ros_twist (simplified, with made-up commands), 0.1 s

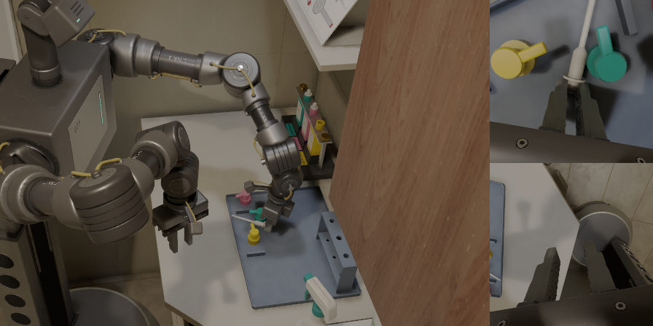R 401 -204 275, 0 0 -100, -68 -73 0, 28. L 576 119 22, -12 3 -99, 26 97 0, 11. Base. Camera 619 -1077 1327, -8 74 -67, 99 16 6

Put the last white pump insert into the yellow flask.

right_twist: {linear: {x: 0.000, y: 0.000, z: 0.000}, angular: {x: 0.00, y: 0.00, z: 0.00}}
right_gripper: {position: 0.028}
left_twist: {linear: {x: -0.012, y: -0.015, z: 0.168}, angular: {x: 0.00, y: 0.00, z: 0.00}}
left_gripper: {position: 0.007}
cmd_vel: {linear: {x: 0.000, y: 0.000}, angular: {z: 0.00}}
